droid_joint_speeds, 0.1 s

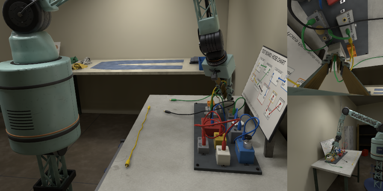R joints 77 58 109 115 25 -158, 348 -799 97, 46 -28 -84, 52 85 0, 12. Torso joints 348. Base. Camera -886 -611 501, 93 18 -31, 17 -98 -5

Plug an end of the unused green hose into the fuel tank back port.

[0.00, 0.00, 0.00, 0.00, 0.00, 0.00, 1.00, 0.000, 0.000, 0.000, 0.00]
